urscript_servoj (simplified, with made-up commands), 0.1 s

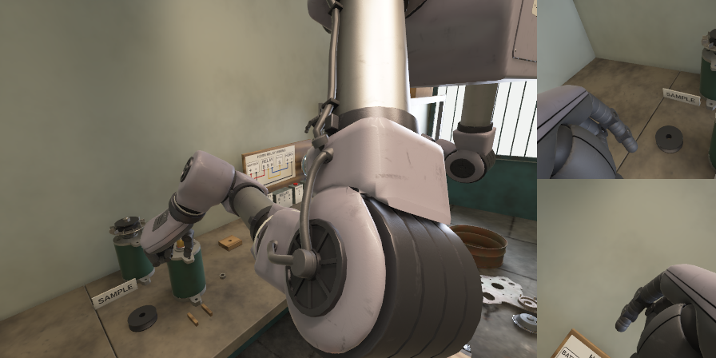R joints -4 11 123 40 -35 -24, 544 -221 423, 71 29 -65, 60 24 76, 17, tips 15 24 124, 22 69 126, 5 44 74, -11 40 66, -27 38 60. L joints -33 29 125 -8 -65 91, 334 410 259, 27 -21 -94, -51 -86 5, 18, tips 15 -23 124, 22 -69 126, 5 -44 74, -11 -40 66, -27 -38 60. Torso joints 710. Base. Camera -177 527 556, 77 -56 -29, -60 -80 -6
right: servoj([-0.0763, 0.1986, 2.1536, 0.6941, -0.6080, -0.4115])
right: rq_move(209)
right: set_thumb([0.015, 0.024, 0.124])
right: set_index([0.022, 0.069, 0.126])
right: set_middle([0.005, 0.044, 0.074])
right: set_ring([-0.011, 0.040, 0.066])
right: set_little([-0.027, 0.038, 0.060])
left: servoj([-0.5768, 0.5146, 2.1823, -0.1364, -1.1392, 1.5839])
left: rq_move(207)
left: set_thumb([0.015, -0.023, 0.124])
left: set_index([0.022, -0.069, 0.126])
left: set_middle([0.005, -0.044, 0.074])
left: set_ring([-0.011, -0.040, 0.066])
left: set_little([-0.027, -0.038, 0.060])
set_torso([0.710])
set_base([0.000, 0.000, 0.0000])

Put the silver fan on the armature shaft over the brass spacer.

right: servoj([-0.0713, 0.2011, 2.1639, 0.6826, -0.6190, -0.3934])
right: rq_move(207)
right: set_index([0.022, 0.068, 0.126])
right: set_middle([0.005, 0.043, 0.075])
right: set_ring([-0.011, 0.040, 0.067])
left: servoj([-0.5812, 0.5304, 2.2018, -0.1288, -1.1557, 1.5936])
left: set_thumb([0.015, -0.024, 0.124])
left: set_middle([0.005, -0.043, 0.074])
set_torso([0.688])
